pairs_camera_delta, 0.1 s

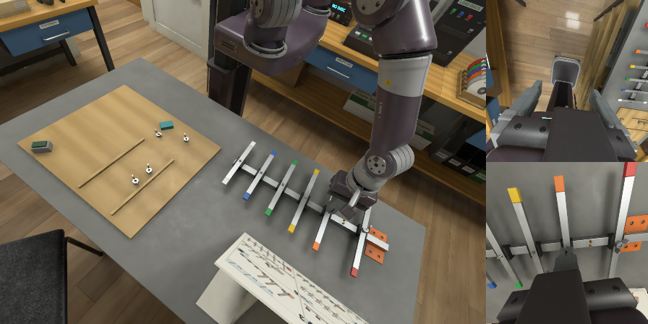R 243 121 617, -15 56 81, 89 43 -13, 2. L 429 -359 664, -16 56 81, -55 64 -54, 94. Base. Camera 593, 16 -56 -81

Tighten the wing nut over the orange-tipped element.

R: position x=+0 y=+0 z=+0 rotation rx=-3.9 ry=+15.6 rz=+21.9 grip=-2 | L: position x=+0 y=+0 z=+0 rotation rx=+0.0 ry=+0.0 rz=+0.0 | base forward=+0 left=+0 turn_left=+0.0
